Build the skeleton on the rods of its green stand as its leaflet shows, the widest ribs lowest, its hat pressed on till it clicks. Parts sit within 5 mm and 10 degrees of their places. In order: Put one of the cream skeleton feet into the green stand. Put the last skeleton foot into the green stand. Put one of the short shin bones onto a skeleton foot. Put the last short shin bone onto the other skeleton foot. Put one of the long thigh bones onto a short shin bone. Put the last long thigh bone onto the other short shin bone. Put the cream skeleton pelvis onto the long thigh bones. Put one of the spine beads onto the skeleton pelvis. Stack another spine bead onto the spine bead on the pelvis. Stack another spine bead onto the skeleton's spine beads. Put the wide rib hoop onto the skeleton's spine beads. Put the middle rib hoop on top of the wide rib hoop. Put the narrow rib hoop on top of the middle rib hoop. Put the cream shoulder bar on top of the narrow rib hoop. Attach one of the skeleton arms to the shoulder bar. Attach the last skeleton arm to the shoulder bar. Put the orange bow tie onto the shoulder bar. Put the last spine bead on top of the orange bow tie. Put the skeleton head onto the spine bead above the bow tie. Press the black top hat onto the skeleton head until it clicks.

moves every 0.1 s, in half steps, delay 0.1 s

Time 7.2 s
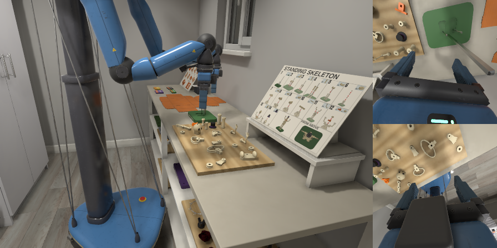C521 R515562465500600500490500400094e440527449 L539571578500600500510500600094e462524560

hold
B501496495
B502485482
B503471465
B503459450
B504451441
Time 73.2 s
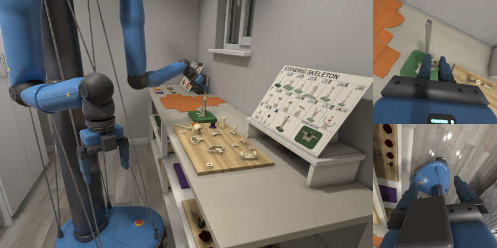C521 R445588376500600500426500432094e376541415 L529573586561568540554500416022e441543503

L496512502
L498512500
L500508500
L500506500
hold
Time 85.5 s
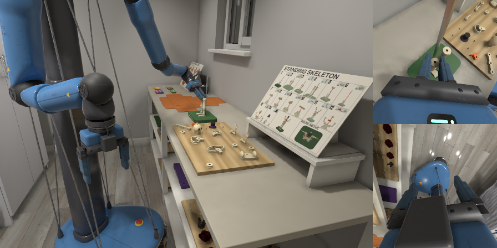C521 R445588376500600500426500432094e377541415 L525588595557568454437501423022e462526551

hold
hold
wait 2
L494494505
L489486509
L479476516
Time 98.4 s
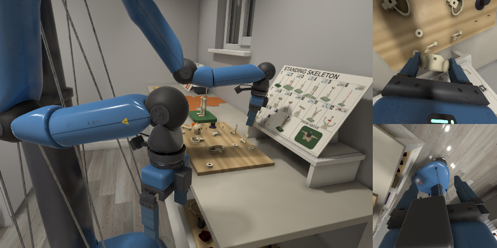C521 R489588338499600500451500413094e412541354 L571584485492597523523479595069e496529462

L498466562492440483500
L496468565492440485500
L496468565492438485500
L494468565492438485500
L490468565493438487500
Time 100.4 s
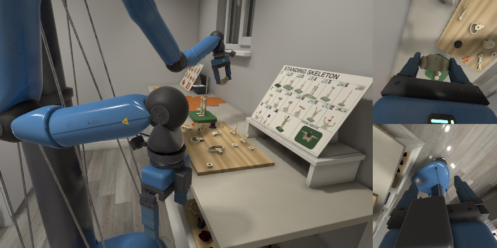C521 R489588338499600500451500413094e412541354 L549553559526597501422522441069e485522500

L450482561485440487500
L451484555487444487500
L453486551487450489500
L454488545487454489500
L458488542489456489500
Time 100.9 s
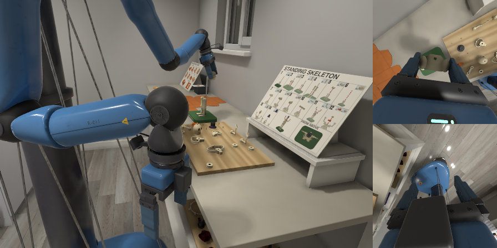C521 R489588338499600500451500413094e412541354 L535548574536593504466517408069e477522507

L460490540489458489500
L461490538489462489500
L465492535489464491500
L471492533489464491500
L477492532489466491500
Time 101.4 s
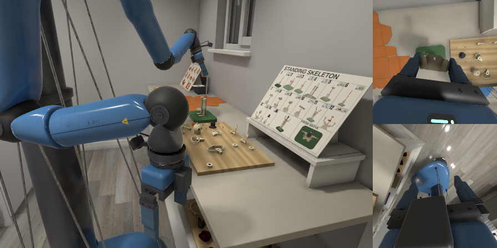C521 R489588338500600500451500413094e412541354 L525546585543590509505507400069e470521511

L483494530491472491500
L494498523493480495500
L506500516496486496500
L509500509
L506500503
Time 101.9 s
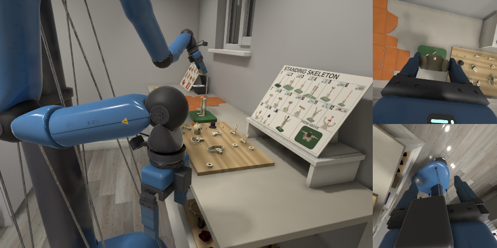C521 R489588338500600500451500413094e412541354 L523545591546588512525499403069e468520514

hold
hold
hold
L508498501
L518498502
L522500504498500500500
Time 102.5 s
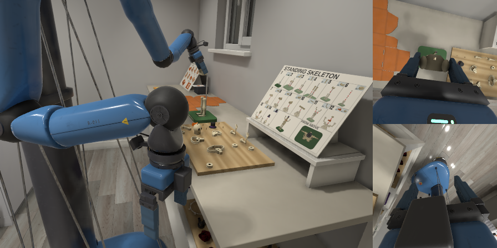C521 R489588338500600500451500413094e412541354 L524545592546588512525500403069e469519514

L520506502
L512510501
L504512500
L500510500
L498506500
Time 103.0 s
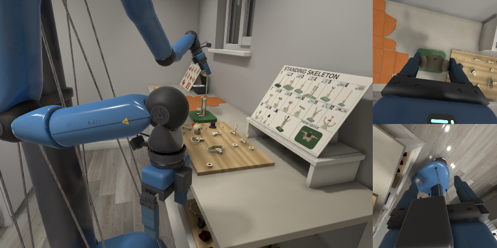C521 R489588338499600500451500413094e412541354 L529547592546588511525499403069e471518515

hold
hold
L500500500
hold
hold
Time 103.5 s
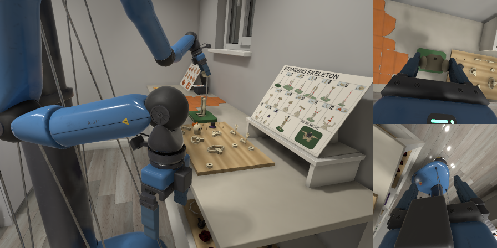C521 R489588338499600500451500413094e412541354 L529548592546588511525499403069e471518515

L500508498
L500518498
L500530500
L500542500
L500550500
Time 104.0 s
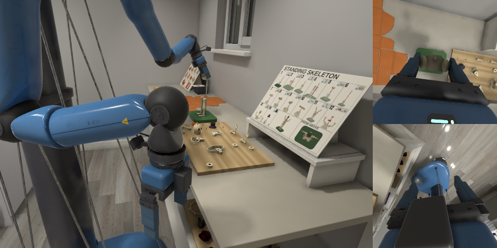C521 R489588338499600500451500413094e412541354 L529554592546588511525499403069e471519514

L500554500
L500556500
L500556500
L500554498
L500552498
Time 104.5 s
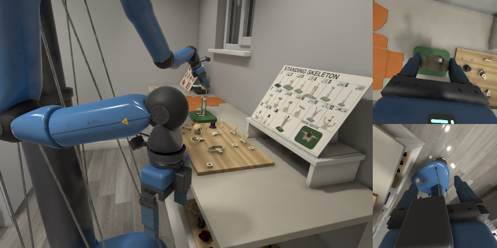C521 R489588338500600500451500413094e412541354 L529569592546588511525499403069e470520513

L498546500
L498540500
L500532500
L500524500
L500514500
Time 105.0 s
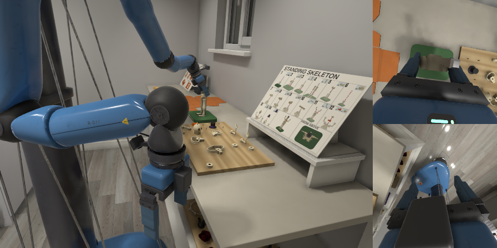C521 R489588338499600500451500413094e412541354 L529581592546588511525499403069e470520513

L500506500500500500511
hold
hold
hold
hold
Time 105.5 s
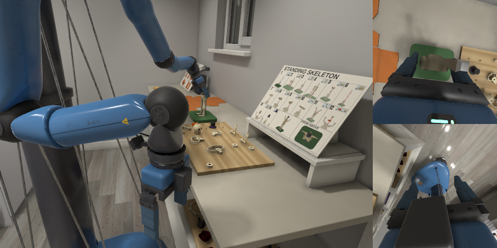C521 R489588338499600500451500413094e412541354 L529582592546588511525499403080e470520513

hold
L496494498
L492486499
L486476497
L479466494
L468472483500504502500
